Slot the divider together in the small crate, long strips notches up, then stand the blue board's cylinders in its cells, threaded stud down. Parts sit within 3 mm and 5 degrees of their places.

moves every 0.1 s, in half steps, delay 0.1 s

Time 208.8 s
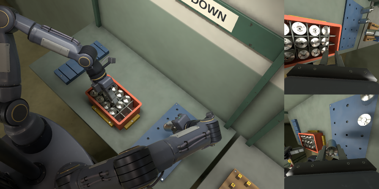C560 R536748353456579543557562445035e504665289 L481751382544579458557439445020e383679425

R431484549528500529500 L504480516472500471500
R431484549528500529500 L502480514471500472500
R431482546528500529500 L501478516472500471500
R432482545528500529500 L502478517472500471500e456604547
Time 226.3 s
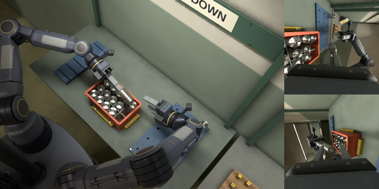C560 R516743376432535565525594476050e514674292 L488740387566538435527407474008e372715443

R570524486471500470500 L507508485528500529500
R568522485474500470500 L506506486528500529500
R570522486474500470500 L505506485526500528500
R571522485471502470500 L505504485528500526500
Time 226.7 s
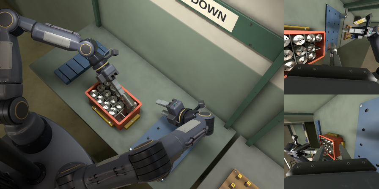C560 R533749373444563554546578457050e513674297 L490742384554565447547424455008e383688432

R570522486472502471500 L506504486526500528500
R570522486472500471500 L506502486529500528500
R568522485472500471500 L505504487528500526500e556462458
R570520483473500468500 L505504487526498528500e556472460
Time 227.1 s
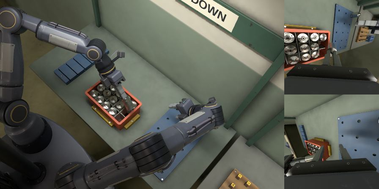C560 R548754370459582539559557443050e514675304 L492743381539584462560445441008e394676422

R571518485473500468500 L503504489526498528500e560480462
R571518485472500471500 L505502487526500528500
R571518485472500471500 L503500489526500528500
R571516482472500471500 L502500487526500528500
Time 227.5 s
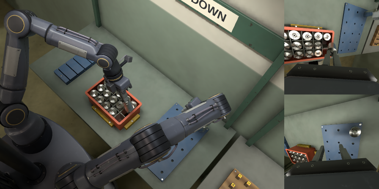C560 R561758367475594524568535435050e514677309 L493744379524594477568467435008e404673416

R570514483474500470500 L502502487528500526500
R565514485475500471500 L502508490526500525500
R553512489479500478500 L500514494519500520500
R537506492485500484500 L497520497514502514500
